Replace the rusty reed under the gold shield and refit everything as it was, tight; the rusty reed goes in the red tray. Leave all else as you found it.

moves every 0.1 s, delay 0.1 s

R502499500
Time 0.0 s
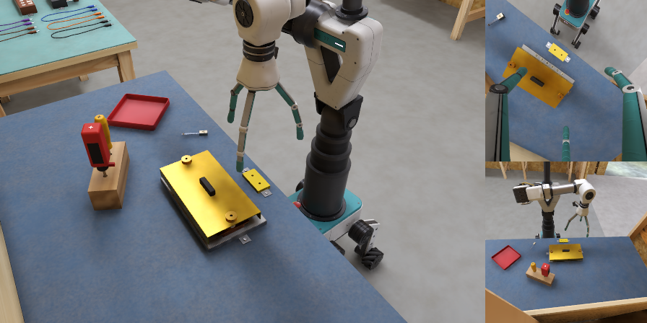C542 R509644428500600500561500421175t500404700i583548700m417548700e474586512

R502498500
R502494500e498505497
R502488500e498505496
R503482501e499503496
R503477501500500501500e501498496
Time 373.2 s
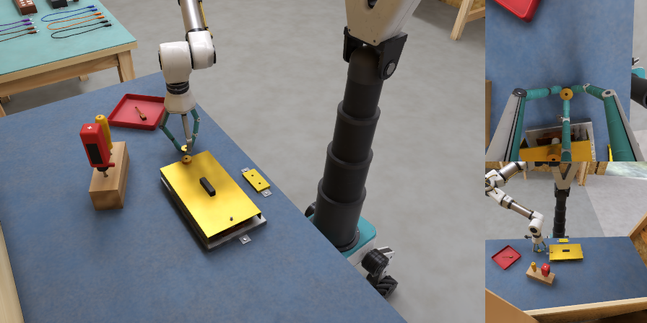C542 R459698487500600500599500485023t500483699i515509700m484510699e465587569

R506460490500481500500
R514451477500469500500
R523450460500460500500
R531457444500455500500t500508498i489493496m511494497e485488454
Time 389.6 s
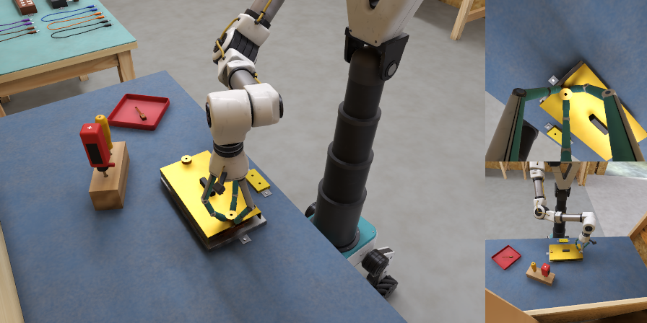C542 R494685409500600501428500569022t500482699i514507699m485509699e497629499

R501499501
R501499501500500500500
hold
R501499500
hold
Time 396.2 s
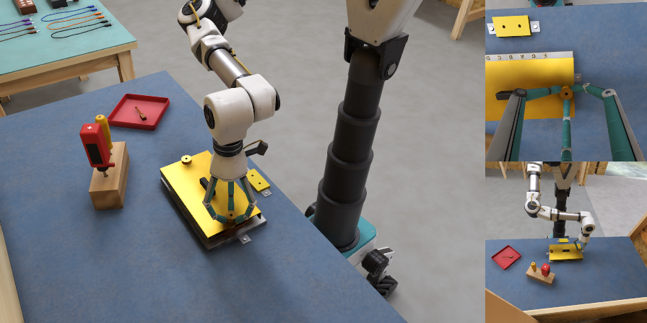C542 R494685409500600499477499403022t500483699i516508700m486509700e480611501

R501499500500578500500e517523501
R501499500501578500500
R501499500501578501500
R501499500500579501500
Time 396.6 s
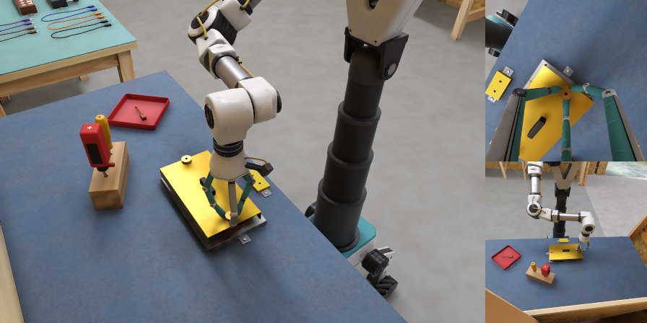C542 R494685409500600500411500455022t500482699i515508699m486508699e486618501

R501499500500579501500e525525499
R501499500500579501500m514491495
R501499500500574500500
R501499500500554500500
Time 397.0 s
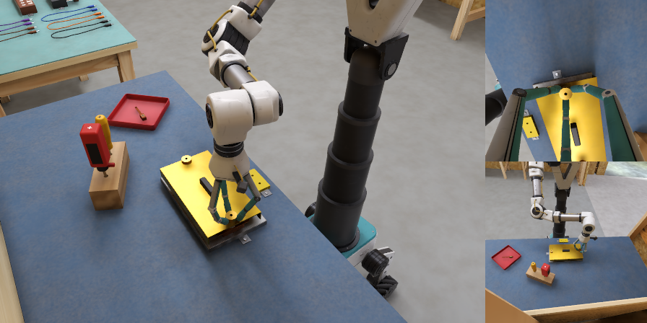C542 R494686409500600500404500529022t500482699i514508699m485508700e492625500

R501499500500531501500
hold
Ri486493495m516492494
hold
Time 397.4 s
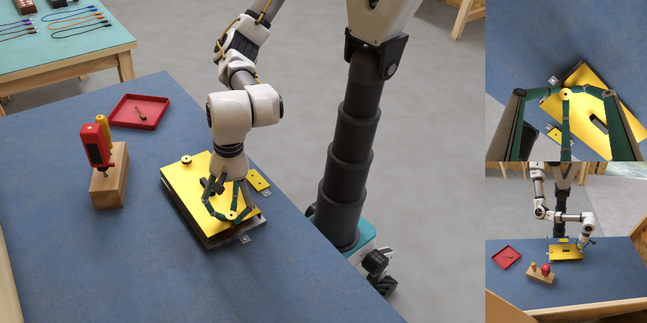C542 R494686409500600500428500570022t500482699i514508699m485508700e498629499

R501499500500500500500
R501499500500497500500t500506498i493496497m508495497
R501499500500492500500t500501500i499500500m500499500e493495501
R501499500500477500500t500499500i501501500m499500500
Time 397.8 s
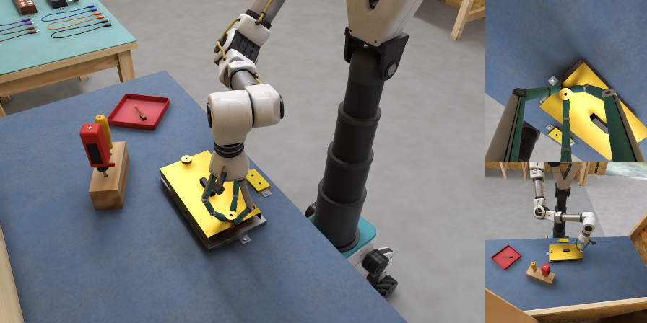C542 R494686410500600500427499568023t500481700i515508699m484509700e498629499

R501499500500456500500t500499500i501501500m499501500
R501499500500438500500t500498500i502501500m499501500e474479503
R502499500500427500500t500497500i502501500m498501500
R502499501500423500500t500496500i503501500m497502500
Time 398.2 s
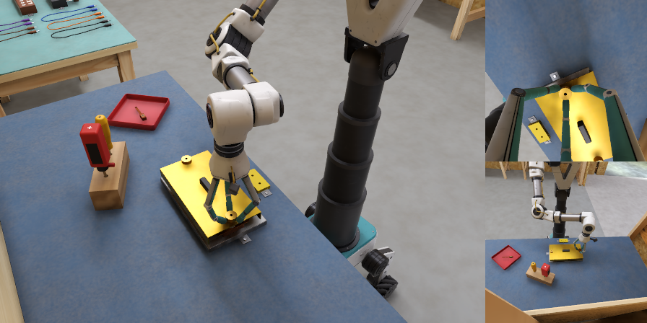C542 R494686409499600500404499528028t500479700i516510699m482510700e493626500

R502499500500421500500t500498500i503501500m497502500
R501499500500421500500e475472500
R501499500500421500500t500501500
R501499501501421500500
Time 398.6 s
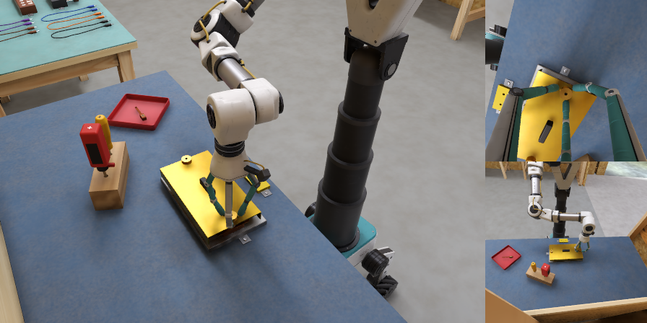C542 R494686409499600499416499445034t500476700i519511700m479512700e485618501

R501499501501421500500
R501499500501420500500
R501499500500420499500m501500499e485474497
R501499500500421499500
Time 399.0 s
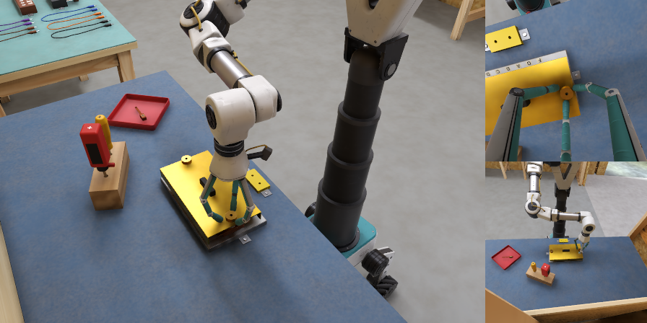C542 R494686410500600499500499400034t500477700i520511700m480512700e478608500

R501498500500421500500
R502499500500421500500
R502499499500421500500
R502499500500421500500
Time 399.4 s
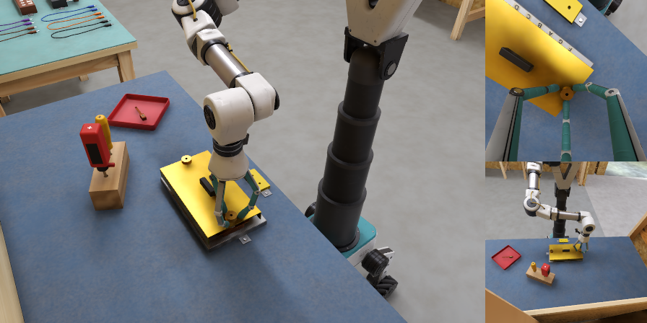C542 R494686410500600499569499428033t500477700i520511700m480512699e475602499

R501498500500420500500e492477493
R501499500500420500500
R501498500500420500500
R501499500500421500500
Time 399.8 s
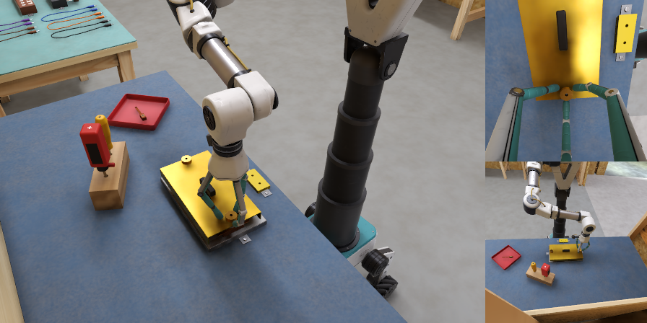C542 R494686410501600500600499507033t500477700i520511700m480512699e472595497

R502499499500421500500
R502499500500421500500e497482493
R502499499500421500500
R501499500500421500500
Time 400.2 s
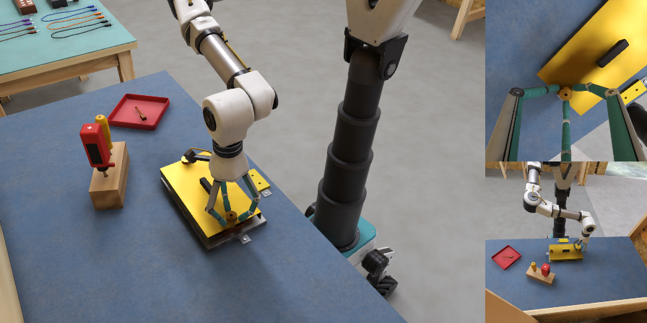C542 R494686409501600501558499581033t500477700i520511700m480512699e471590495

R501499500500420500500
R501499501500433500500
R501498500499457500500
hold
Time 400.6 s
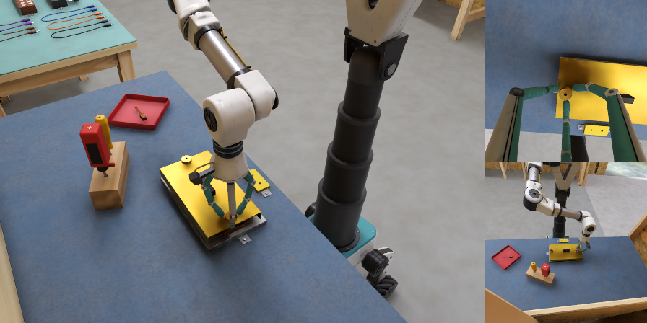C542 R494686410500600501480499598033t500477700i520511700m480512699e471585493

hold
R501499500500498500500
hold
hold
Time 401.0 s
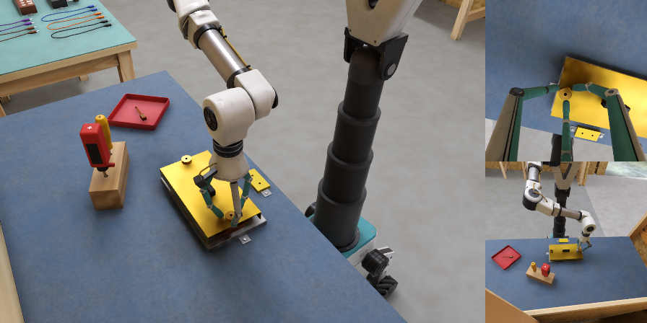C542 R494686410500600500470500595033t500477700i520511700m480512699e470584493

hold
R502499500500503500500t500504500i497499500m502499500
R502499500500506500500t500506500i496498500m504498500
R501499500500509501500t500506500i496497500e500498499
R501499500500509501500t500502500i496497500m504498500
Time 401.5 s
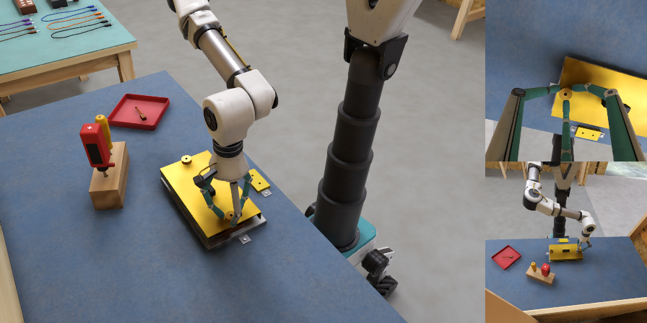C542 R494686410500600500472500596028t500480700i517510700m482511699e470584493

R501499500500509501500t500500499i495497500m504498500
R501499500500513500500t500504499i498499499m501499500
R501499500500531500500t500509498i493496497m506496498
R501499500500551500500t500513496i488494495m511492495
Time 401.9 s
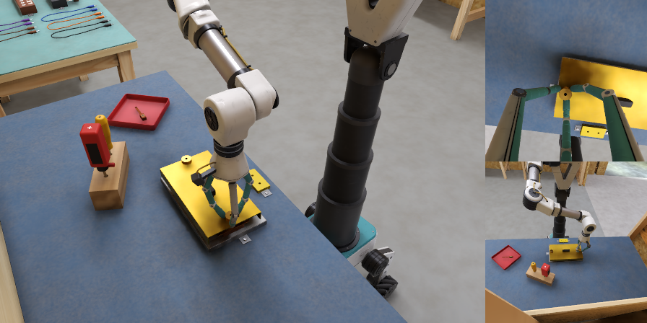C542 R494685410500600500482500598024t500481700i515508700m484510700e470584493

R501499500500567500500t500513496i486493495m513490495
R501499500500575500500i486492495
R501499500500578500500m512490495e502515506
R501499500500579500500i487492495m512489495
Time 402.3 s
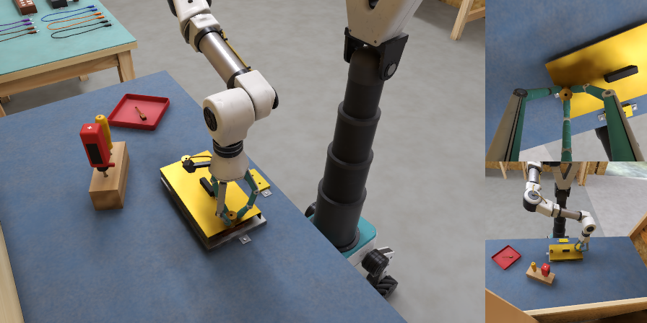C542 R494686410500600500544500590022t500483699i514509699m485510699e471588495

R501499500500578500500
R501499500500578500500
R501499500500578500500
R501499500500579500500e505517505
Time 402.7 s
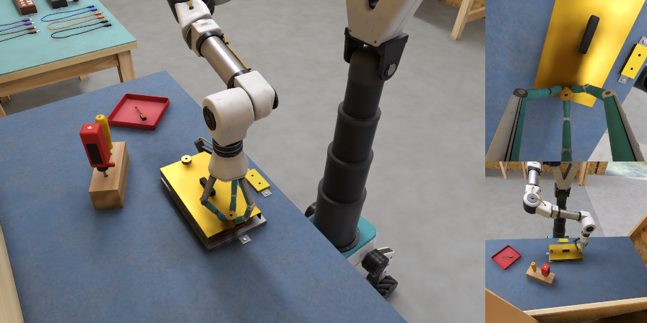C542 R494686410501600500599499514022t500484699i514509699m485510699e472595497

R501499500500579500500
R501499499500579500500
R501499500500579500500
R500499500500579500500
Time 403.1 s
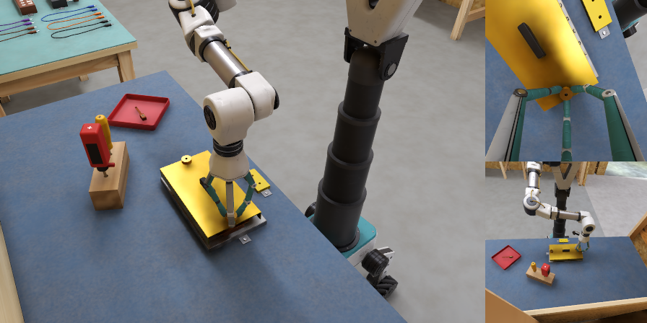C542 R494686410501600499582499442022t500484699i514509699m485511699e474599499

R500499500501579500500e510521504
R500499500501578500500t500511497m511487495
R500499500500578500500
R500499500500578501500
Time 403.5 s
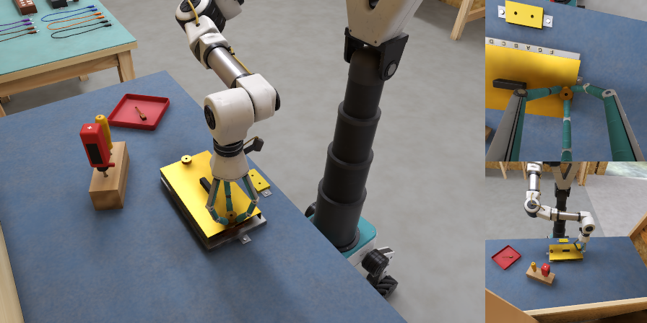C542 R494686409501600499508499400022t500483699i515508699m486511699e477606500

R500499501500579501500e516523503
R500499501500579500500
R500500501500579500500
R501500501500579500500
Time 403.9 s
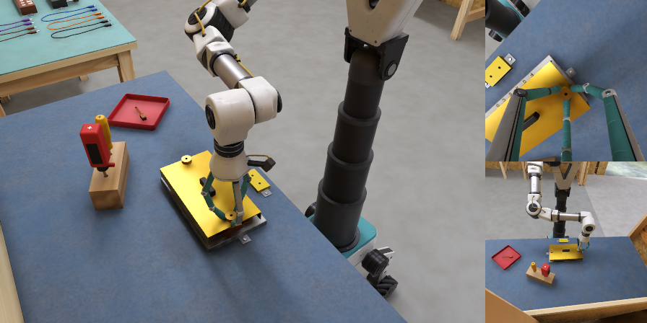C542 R494686409500600499430500429022t500483700i515508699m486510699e482614501

R501499501501579501500e522524498
R501499501501578501500
R501499500501578501500t500512496i485494495m509488495
R501500500500574500500
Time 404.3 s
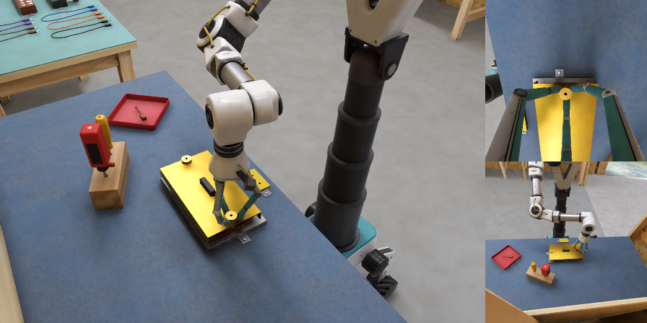C542 R494686409500600500400500508022t500482700i515508699m486509699e489622501

R501500501500555500500e521516498
hold
R502499501i488493495m512490494
hold
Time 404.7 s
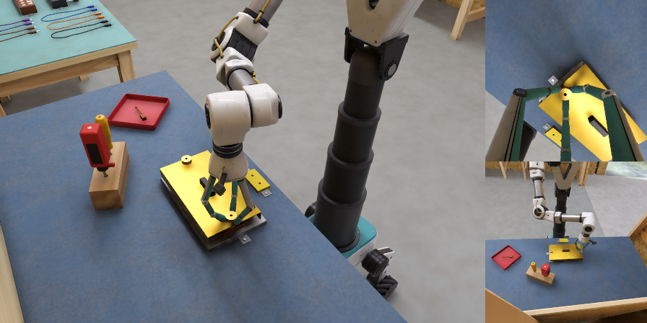C542 R494686409500600500427500568022t500482700i513508699m484508699e496628500

hold
R502499500500500501500
hold
hold
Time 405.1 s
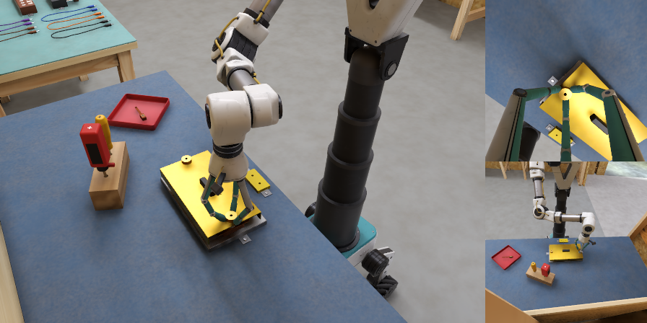C542 R494686409500600500429500570021t500482700i514508699m485508699e497628500

Ri489492495m512490495
R502499501500497500500t500506498i494496498m506495498
R502499501500492500500t500499500i499500500m500499500
R502499500500478500500i500501500m499500500
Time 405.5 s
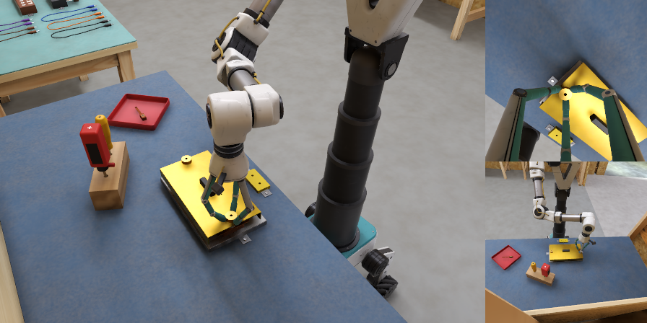C542 R494686409500600500428500569022t500481700i514508699m484508699e496628500

R502499500500457500500t500499500i501501500m498501500
R502499500500438500500t500498500i501500500e475478501
R501499500500427500500t500498500i502500500m497502500
R500499500500423500500t500497500i503501500m498501500
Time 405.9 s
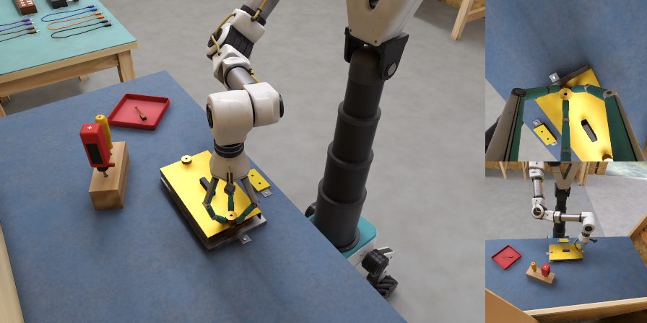C542 R494686409500600500408500539027t500479700i516510700m483509699e493625501

R501499500500422500500m500501500
R501499500500421500500i502501500m500501500e476473499
R502499500500421500500
R501499500500421500500i501500500
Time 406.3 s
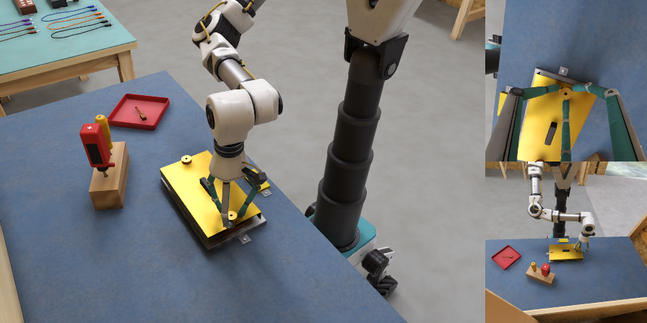C542 R494686409499600500410499456032t500476700i519511700m481511699e485617501

R501499500500422500500i501500500
R501499500500422500500
R501499500500422500500e485474496
R501499500500421500500m499500501
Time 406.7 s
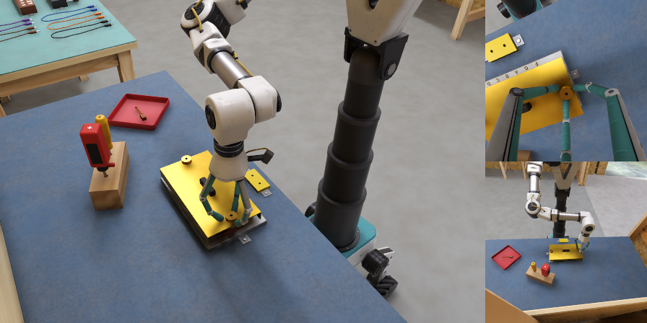C542 R494686409500600499487499401033t500476700i520511700m481511699e478607500

R501499500500421500500
R502499500500421500500
R502499500500421500500
R502499500500422500500
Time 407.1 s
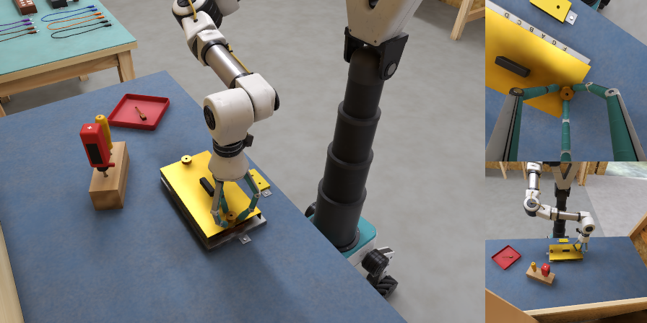C542 R494686410501600499567499426034t500476700i520511700m480511700e474600499

R501499500500422500500m500501500e493478493
R501499500500422501500
R501499500500421501500
R502499500500421500500
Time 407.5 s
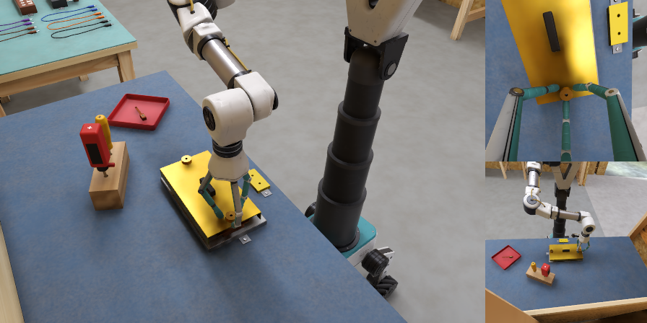C542 R494686410501600500600499493034t500476700i520511700m480512700e472595497

R501499500500421500500
R501499499500421500500
R501499499500421500500e497482493
R502499500500421500500
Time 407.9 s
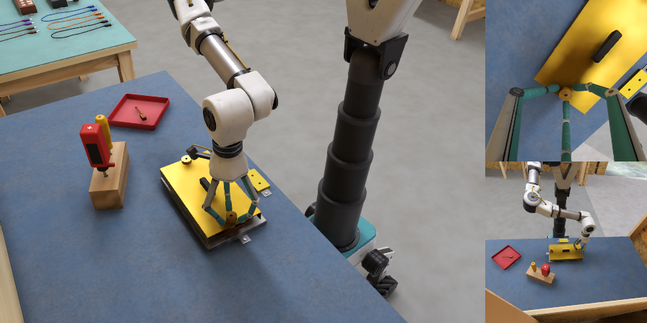C542 R494686410501600500570499572034t500476700i520511700m480512700e471589495

R502499500500421500500
R502499501500434500500
R501499500500458500500
R501499500500480500500
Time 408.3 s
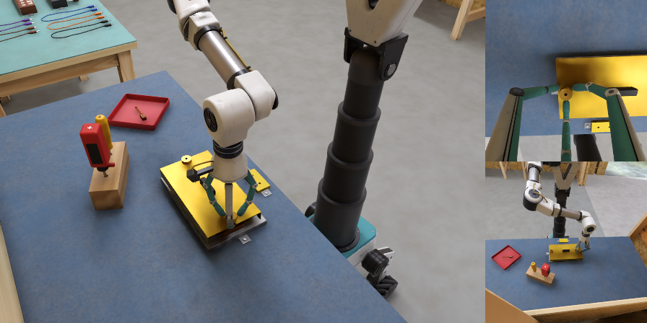C542 R494686410500600501492499600034t500476700i520511700m480512700e470584493

hold
hold
hold
R501499500500503500500t500504500i497499500m503498500
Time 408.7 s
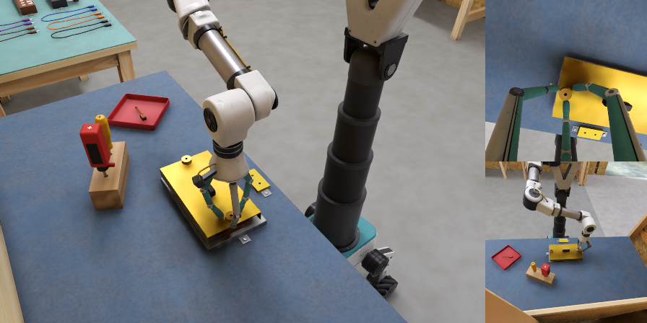C542 R494686410500600501475499597034t500476700i520511700m480512700e470584493

R501499500500506500500t500506500i495498500m505497500
R501499500500508501500t500506500i495497500m505497500
R502499500500509501500t500502500i496497500m505497500
R501499500500509501500t500502499i499499499m502499499
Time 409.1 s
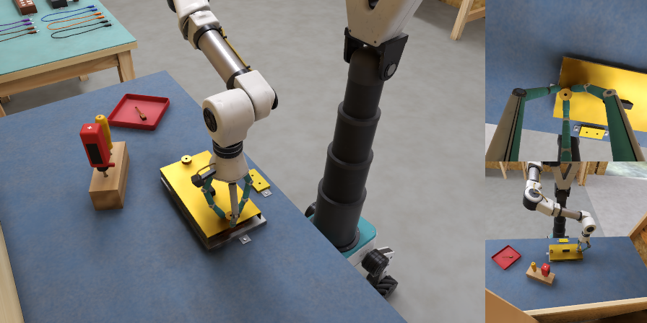C542 R494686409500600501479500598025t500481700i516509700m484510700e470584493

R501499500500513500500t500512496i487493495m514492495
R501499500500530500500t500522492i474486489m525484489e500503502
R501499500500550500500t500529488i465481483m534478482
R501499500500565500500i466482483
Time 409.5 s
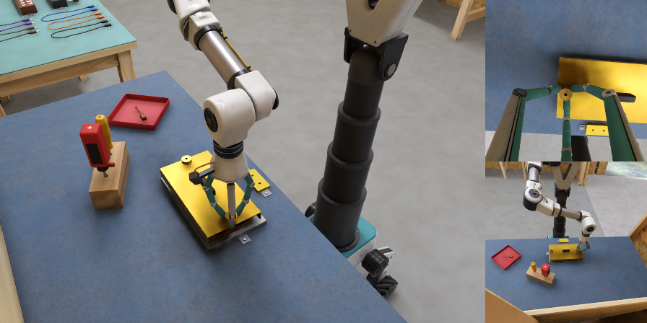C542 R494686410500600501495499600021t500483699i515508699m486510700e471585493

R501499500500572500500t500527489
R501498500500574500500t500526490i466484484m532477483
R501498500500575500500i465485483e502514506
R501498500500575501500
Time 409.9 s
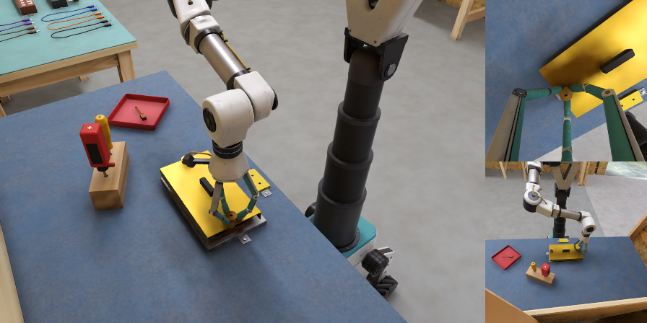C542 R494686410501600500563499577020t500484698i515506699m487511699e471589495

R501499500500575501500m531475482
R501499500500575501500
R501499500500574500500
R501499499500565500500i464485484m531475483
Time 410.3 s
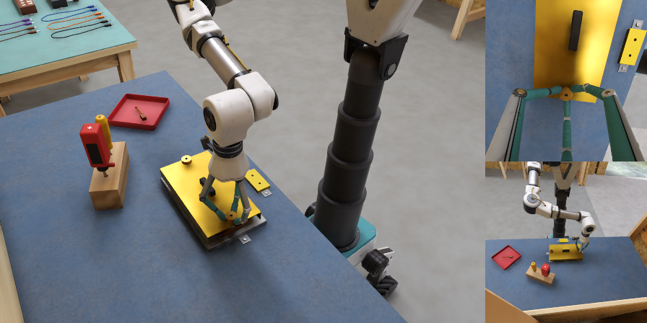C542 R494686410501600500600499495020t500484698i514507699m486510699e473596498

R500498499500554500500e504511503
R500498499500545500500
R500498499500541501500i464486483
R500499499500540501500
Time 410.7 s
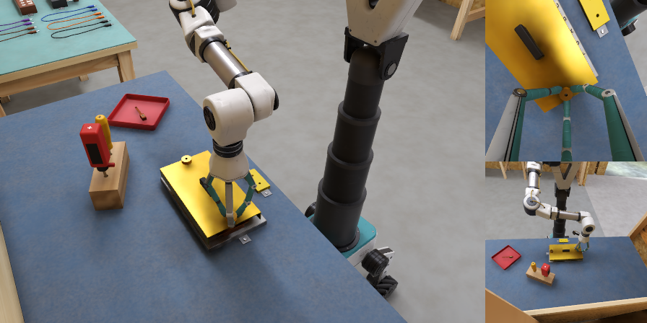C542 R494686410501600499583499444020t500484698i514508699m486510699e474599499

R500499499500540501500
R500498499500540500500
R500498499500540500500
R500498500500540500500t500525491i463487483m531474483e504509501
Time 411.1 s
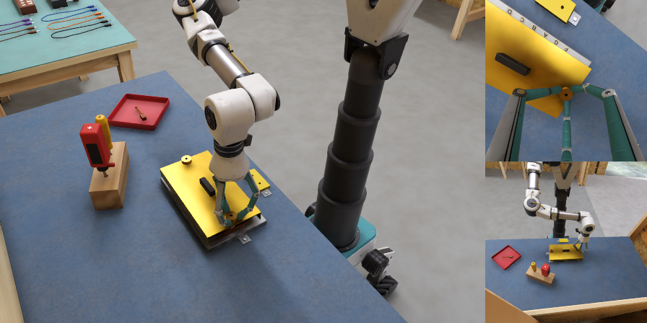C542 R494686410500600499550499414020t500484698i514508699m486510699e475603499

R499498500501539500500
R499498500501539500500
R500498500501539500500i470479484
R500498500500540501500
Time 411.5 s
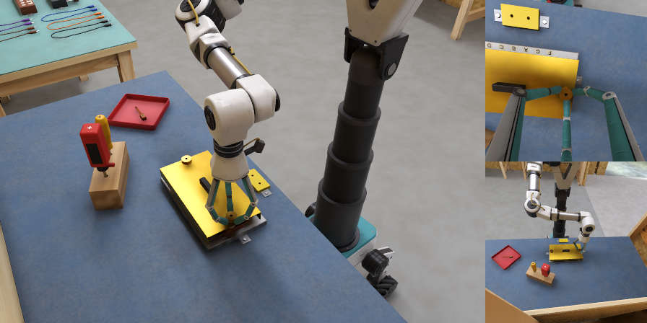C542 R494686409501600499509499400020t500484699i509513698m487510699e477606500

R500499501500540501500i471478484
R500498501500540501500
R500498501500540500500e506510501
R500498501500540500500
